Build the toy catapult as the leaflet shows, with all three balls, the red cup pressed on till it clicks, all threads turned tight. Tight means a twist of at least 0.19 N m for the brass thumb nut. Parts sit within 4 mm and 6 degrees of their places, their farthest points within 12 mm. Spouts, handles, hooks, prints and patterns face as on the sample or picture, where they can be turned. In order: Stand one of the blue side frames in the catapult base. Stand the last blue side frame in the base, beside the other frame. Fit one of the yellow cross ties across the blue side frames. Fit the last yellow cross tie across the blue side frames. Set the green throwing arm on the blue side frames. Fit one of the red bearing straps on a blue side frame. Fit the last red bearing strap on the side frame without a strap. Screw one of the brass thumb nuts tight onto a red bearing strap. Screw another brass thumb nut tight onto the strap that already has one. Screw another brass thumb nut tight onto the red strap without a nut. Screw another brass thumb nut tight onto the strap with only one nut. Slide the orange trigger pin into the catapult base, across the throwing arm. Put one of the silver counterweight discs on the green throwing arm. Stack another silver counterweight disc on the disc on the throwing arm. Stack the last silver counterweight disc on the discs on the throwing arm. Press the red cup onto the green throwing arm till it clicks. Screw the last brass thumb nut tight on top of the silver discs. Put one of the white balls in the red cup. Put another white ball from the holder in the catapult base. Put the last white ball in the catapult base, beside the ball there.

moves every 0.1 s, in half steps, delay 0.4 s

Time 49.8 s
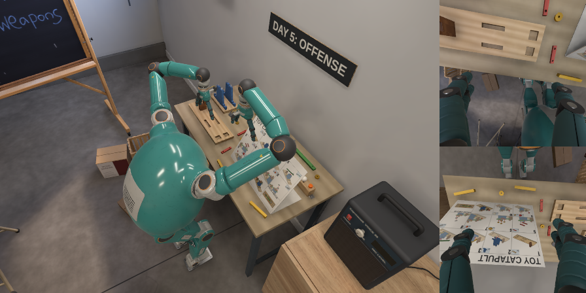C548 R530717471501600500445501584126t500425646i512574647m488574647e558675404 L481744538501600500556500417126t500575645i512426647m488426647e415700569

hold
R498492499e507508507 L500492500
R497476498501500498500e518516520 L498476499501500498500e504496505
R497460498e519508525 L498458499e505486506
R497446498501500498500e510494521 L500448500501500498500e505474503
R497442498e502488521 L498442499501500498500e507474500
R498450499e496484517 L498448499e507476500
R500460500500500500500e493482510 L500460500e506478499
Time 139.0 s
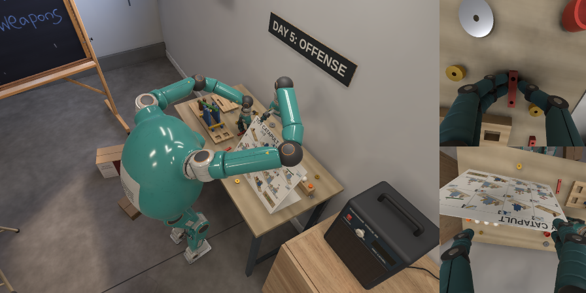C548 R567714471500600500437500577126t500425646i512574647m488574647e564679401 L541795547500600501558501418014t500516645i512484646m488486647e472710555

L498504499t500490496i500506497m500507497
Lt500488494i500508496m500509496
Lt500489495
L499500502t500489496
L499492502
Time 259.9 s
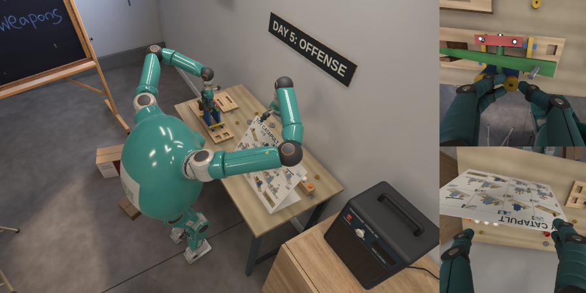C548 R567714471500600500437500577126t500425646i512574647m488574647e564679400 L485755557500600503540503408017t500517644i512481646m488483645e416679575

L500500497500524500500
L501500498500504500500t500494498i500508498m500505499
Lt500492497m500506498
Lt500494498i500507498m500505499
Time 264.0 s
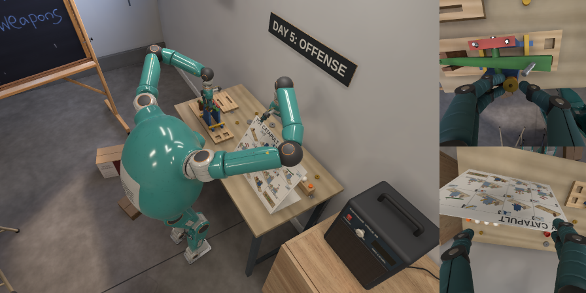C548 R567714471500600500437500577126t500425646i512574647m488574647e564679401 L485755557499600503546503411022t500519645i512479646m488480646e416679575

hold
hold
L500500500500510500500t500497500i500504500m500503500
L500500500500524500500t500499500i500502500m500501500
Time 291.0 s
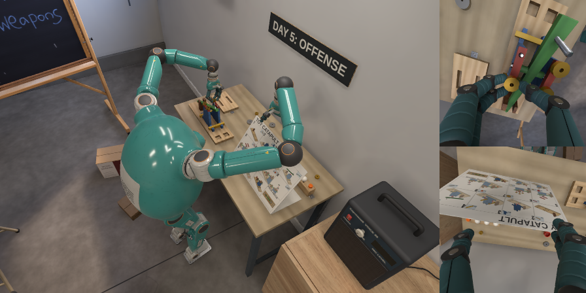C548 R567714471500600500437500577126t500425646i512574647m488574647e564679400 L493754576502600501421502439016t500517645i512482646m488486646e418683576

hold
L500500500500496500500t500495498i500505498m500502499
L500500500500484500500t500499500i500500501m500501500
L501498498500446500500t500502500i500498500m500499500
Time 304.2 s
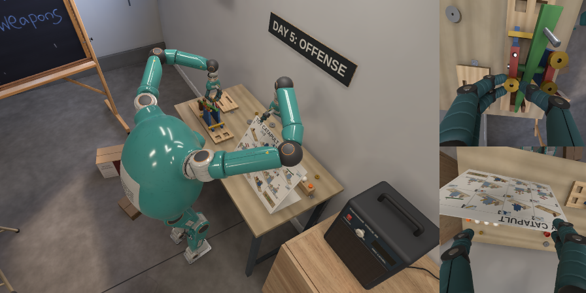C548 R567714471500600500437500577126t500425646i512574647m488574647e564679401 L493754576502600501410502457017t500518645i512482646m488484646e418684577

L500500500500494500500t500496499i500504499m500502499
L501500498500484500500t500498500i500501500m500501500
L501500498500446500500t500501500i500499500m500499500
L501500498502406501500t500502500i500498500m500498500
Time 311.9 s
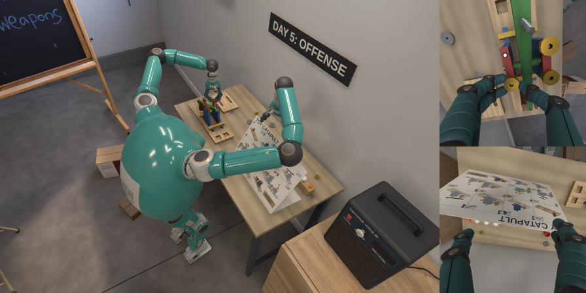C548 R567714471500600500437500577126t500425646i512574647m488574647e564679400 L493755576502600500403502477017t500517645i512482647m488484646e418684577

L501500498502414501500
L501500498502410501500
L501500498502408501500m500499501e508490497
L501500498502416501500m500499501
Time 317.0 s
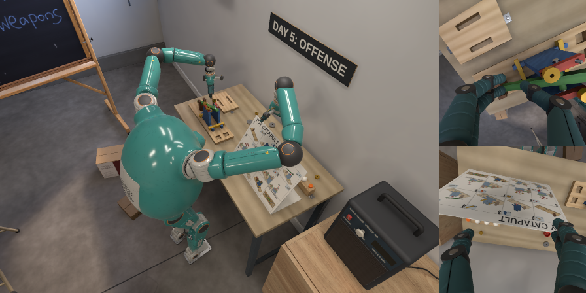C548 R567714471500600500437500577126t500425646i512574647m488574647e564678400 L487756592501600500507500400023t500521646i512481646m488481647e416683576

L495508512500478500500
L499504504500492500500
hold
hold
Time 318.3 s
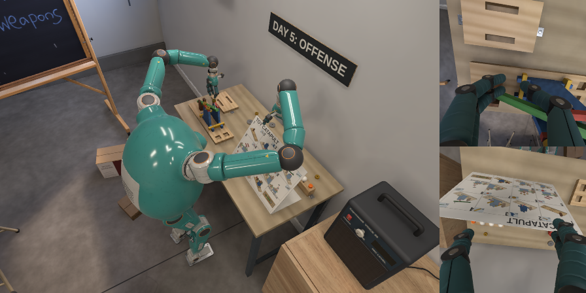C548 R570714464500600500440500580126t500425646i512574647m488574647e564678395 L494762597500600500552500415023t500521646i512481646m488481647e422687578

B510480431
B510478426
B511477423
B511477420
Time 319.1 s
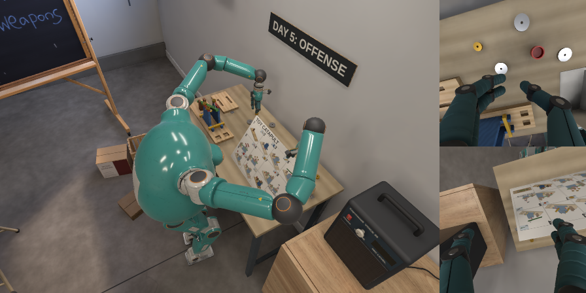C548 R583714406500600500475500597126t500425646i512574647m488574647e552678346 L562762557500600500517500401023t500521646i512481646m488481647e485687567

B511478426
B510480431
B509482435
B508484442
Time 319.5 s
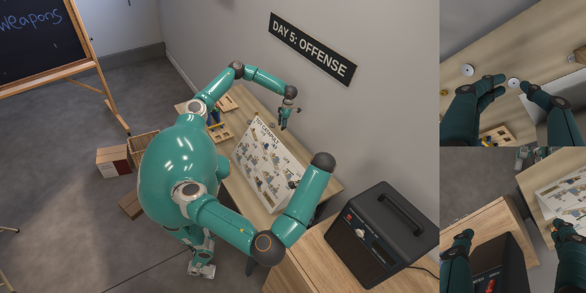C548 R579714367500600500499500600126t500425646i512574647m488574647e535678317 L596762519500600500492500400023t500521646i512481646m488481647e523687548

B508485449
B507488458
B505491467
B504493475
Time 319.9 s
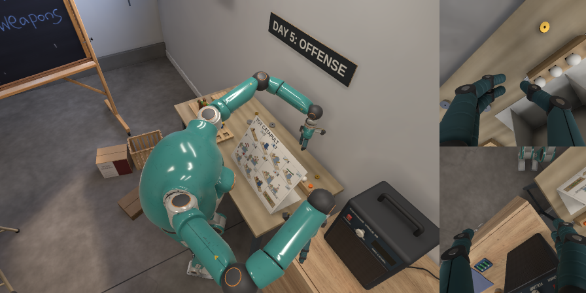C548 R568714336500600500520500598126t500425646i512574647m488574647e514679296 L616762482500600500472500404023t500521646i512481646m488481647e552687523

B502495484
hold
hold
hold
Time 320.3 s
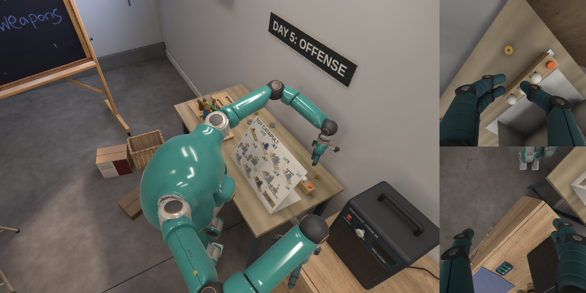C548 R559714319500600500531500595126t500425646i512574647m488574647e499679285 L624762458500600500460500408023t500521646i512481646m488481647e567687505

L501500502
hold
hold
hold
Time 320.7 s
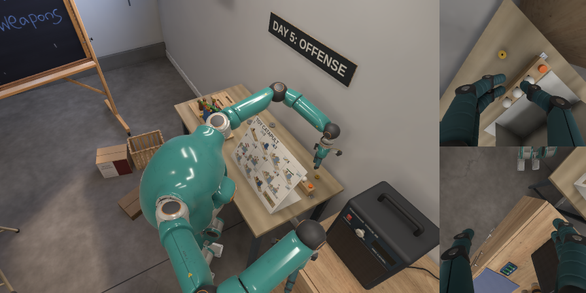C548 R557714317500600500533500594126t500425646i512574647m488574647e496679283 L625762454500600500459500409023t500521646i512481646m488481647e570686501

hold
L508514504t500504500i500496500m500496500
L517532507500502500500
L531554511500504500500
L540568514500504500500
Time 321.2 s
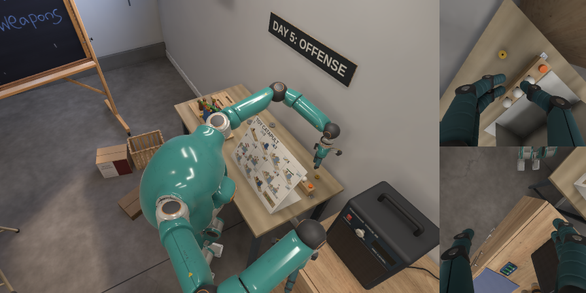C548 R558714317500600500533500594126t500425646i512574647m488574647e496678283 L625762455500600500459500409023t500521646i512481646m488481647e570686501

L539578515
L532576513500502500500
L520560508
L508542504
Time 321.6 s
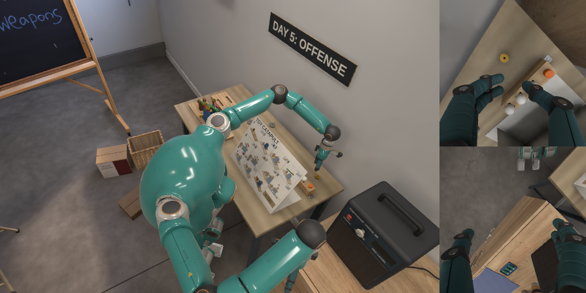C548 R558714317500600500533500594126t500425646i512574647m488574647e496678283 L629769456500600500457500410030t500524646i512477646m488477647e572690499

L500520500
hold
hold
hold
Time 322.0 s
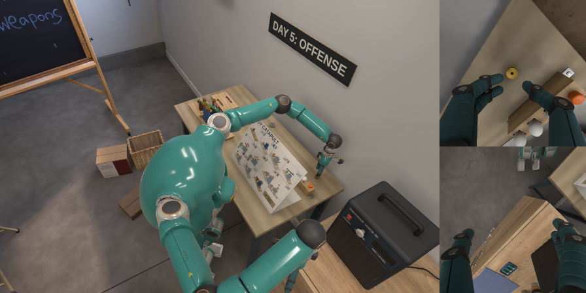C548 R558714317500600500533500594126t500425646i512574647m488574647e496679283 L636784459499600500456500410031t500525646i512477646m488477647e576700494

L502510499
L501520497
L501526496
L501528497
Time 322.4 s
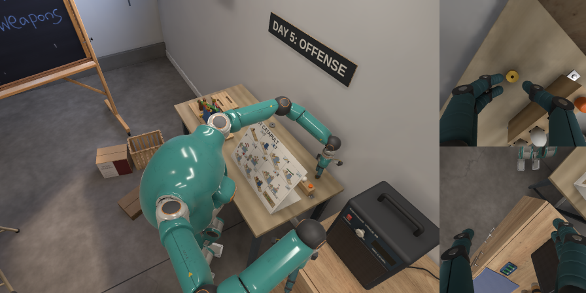C548 R558714317500600500533500594126t500425646i512574647m488574647e496678283 L636787459500600500456500410031t500525646i512477646m488477647e576701494

L499526498
L499520498
L500512500
hold
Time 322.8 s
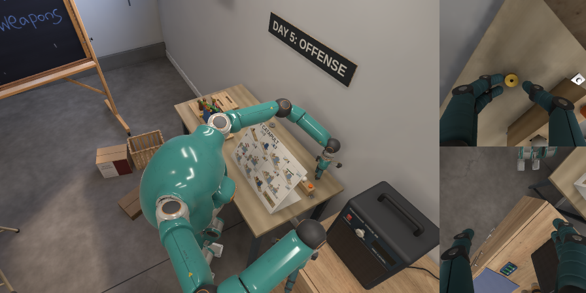C548 R558714317500600500533500594126t500425646i512574647m488574647e496679283 L636791458500600500456500410031t500525646i512477646m488477647e576703493

hold
Lt500496500i500503500m500504500
Lt500495500i500504500
Lt500495500m500505500
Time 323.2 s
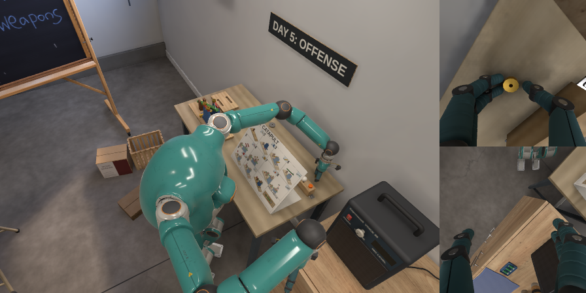C548 R557714317500600500533500594126t500425646i512574647m488574647e496678283 L636795458500600500456500410031t500525646i512477646m488477646e577706492

Lt500495500i500504500m500505500
Lt500495500i500504500m500505500
Lt500495500i500504500m500505500
Lt500499499i500504500m500501500
Lt500496498i500501499m500502499
Lt500492497i500504499m500505498
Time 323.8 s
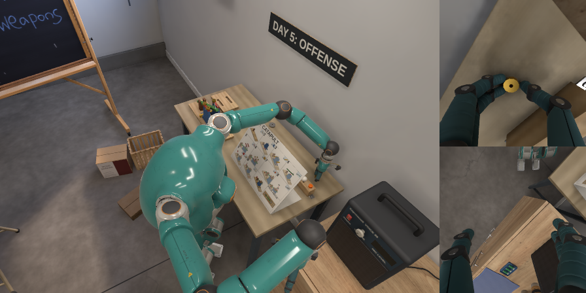C548 R558714317500600500533500594126t500425646i512574647m488574647e496679283 L636795458500600500456500410022t500520646i512481646m488481646e577706492

Lt500487496i500506498m500507498
Lt500488496m500507498
Li500507497m500508497
hold
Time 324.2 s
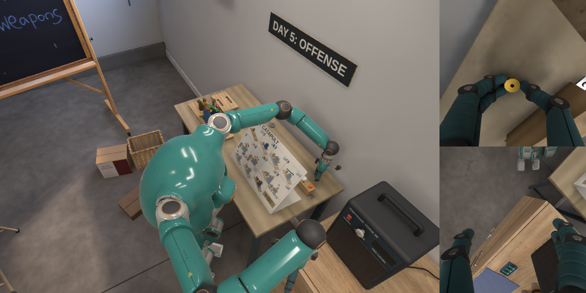C548 R558714317500600500533500594126t500425646i512574647m488574647e496679283 L636795458500600500456500410019t500519646i512483646m488484647e577706492

hold
L501484502
L497466505
L490448514499490498500e489458525
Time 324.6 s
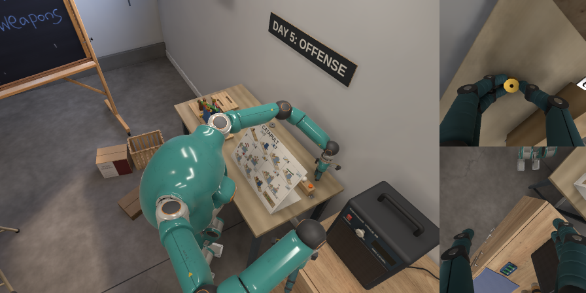C548 R558714317500600500533500594126t500425646i512574647m488574647e496678283 L636795458500600500456500410017t500517645i512483646m488484646e577706492

L477446526500478500500
L469458540500470500500
L463474548500466500500
L462480550501464502500
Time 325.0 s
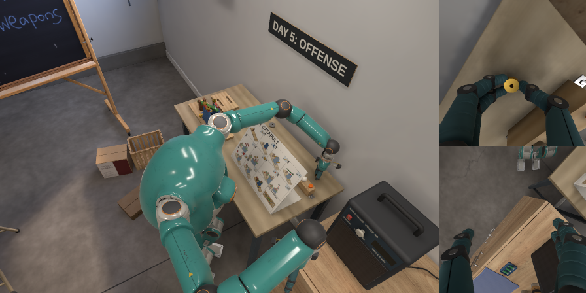C548 R558714317500600500533500594126t500425646i512574647m488574647e496679283 L636791458500600500456500410017t500517645i512483646m488484646e576704493

L463480548501464502500
L462480546500464500500
L463478548500464500500
L463478548501464502500
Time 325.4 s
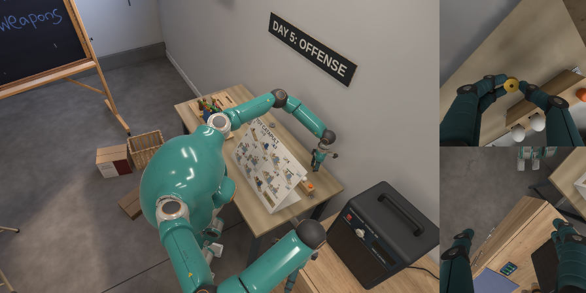C548 R558714317500600500533500594126t500425646i512574647m488574647e496679283 L630782466501600500475500403017t500517645i512483646m488484646e571695503

L461480549501464502500
L461482549500464500500
L461480549500464500500
L463478548501464502500
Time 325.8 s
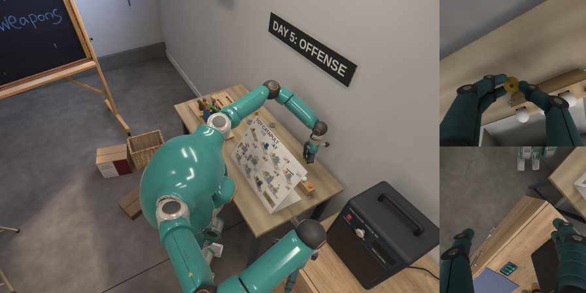C548 R558714317500600500533500594126t500425646i512574647m488574647e496679283 L621778477501600500502500400017t500517645i512483646m488484646e563691513

L463478548501464502500
L463480548500464500500
L463480548500464500500
L463480548501464502500
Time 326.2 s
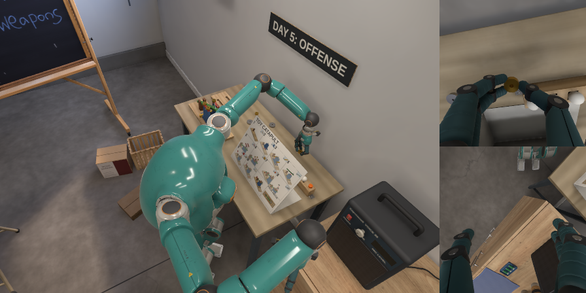C548 R558714317500600500533500594126t500425646i512574647m488574647e496679283 L613774487501600500529500404017t500517645i512483646m488484646e553687522

L463480548501464502500
L463480548500464500500
L463480548500464500500
L463480548501466502500
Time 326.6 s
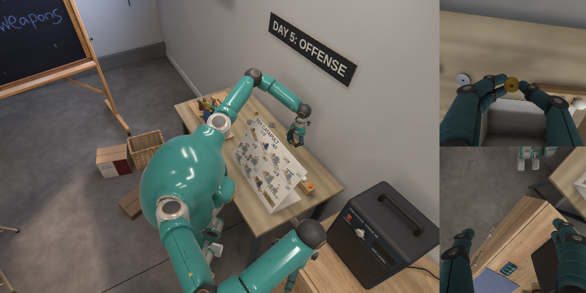C548 R558714317500600500533500594126t500425646i512574647m488574647e496679283 L605769498500600500555499416017t500517645i512483646m488484646e542685530

L461480549501464502500
L461480549500464500500e443502519
L463480548502464499500
L463478548502464499500
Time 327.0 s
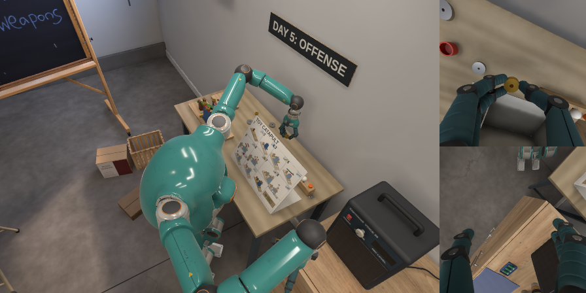C548 R558714317500600500533500594126t500425646i512574647m488574647e496679283 L596765508500600500575499434017t500517645i512483646m488484646e530684535

L461480549501464502500
L463480548500464500500
L465480547500466500500
L470484537500472500500
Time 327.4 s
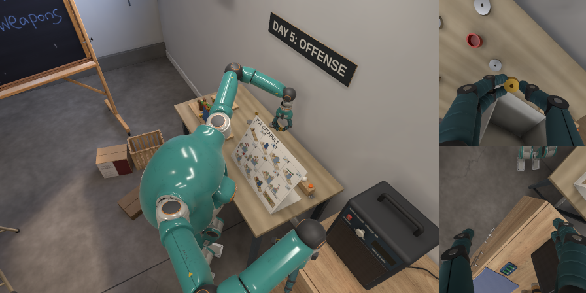C548 R558714317500600500533500594126t500425646i512574647m488574647e496678283 L588760519501600500590499457017t500517645i512483646m488484646e519684539

L480488528501480502500
L490494514501488502500
L497498505
hold
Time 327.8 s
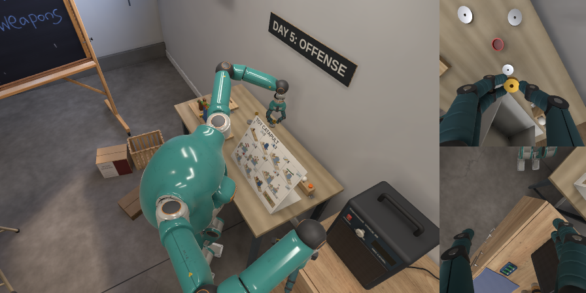C548 R558714317500600500533500594126t500425646i512574647m488574647e496678283 L580756529500600500598499482017t500517645i512483646m488484646e507683540

hold
B500500501
B499495507
B496488517
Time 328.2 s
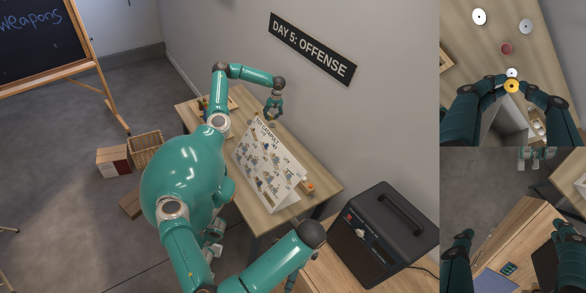C548 R558714317500600500533500594126t500425646i512574647m488574647e496678283 L577754533500600500600500493017t500517645i512483646m488484646e504683540

B494480529
B493473538
B492470543
B492470542
B493473538
